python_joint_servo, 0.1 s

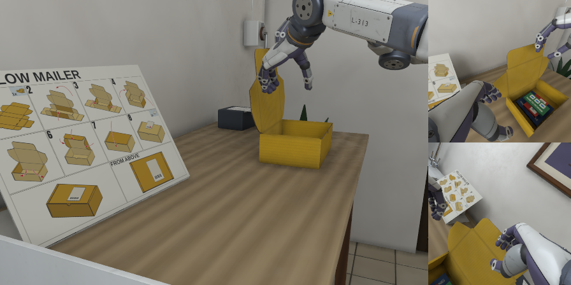R joints 82 20 -59 91 43 -74 40, 669 9 1079, 33 13 -93, 86 36 36, 28, tips 15 25 125, 21 68 125, 4 69 125, -13 69 122, -28 71 109. L joints 78 57 -64 91 98 -60 28, 614 220 1005, -13 -53 -84, -98 22 1, 68, tips 15 -5 124, 21 -88 126, 4 -88 125, -12 -89 122, -27 -90 109. Torso joints 612. Base. Camera 415 1091 1079, 40 -89 -24, -91 -41 0
right.servo_j([1.424, 0.341, -1.030, 1.592, 0.749, -1.287, 0.703])
right.gripper.move(0.028)
right.move_thumb(0.015, 0.025, 0.125)
right.move_index(0.021, 0.068, 0.125)
right.move_middle(0.004, 0.069, 0.125)
right.move_ring(-0.013, 0.069, 0.122)
right.move_little(-0.028, 0.071, 0.109)
left.servo_j([1.353, 0.999, -1.117, 1.591, 1.705, -1.053, 0.496])
left.gripper.move(0.068)
left.move_thumb(0.015, -0.005, 0.124)
left.move_index(0.021, -0.088, 0.126)
left.move_middle(0.004, -0.088, 0.125)
left.move_ring(-0.012, -0.089, 0.122)
left.move_little(-0.027, -0.090, 0.109)
torso.move(0.612)
base.move(0.000, 0.000, 0.000)

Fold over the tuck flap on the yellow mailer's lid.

right.servo_j([1.482, 0.254, -1.043, 1.437, 0.614, -1.295, 0.794])
right.move_thumb(0.015, 0.025, 0.124)
left.servo_j([1.398, 0.842, -1.090, 1.259, 1.791, -1.154, 0.438])
left.move_index(0.021, -0.089, 0.126)
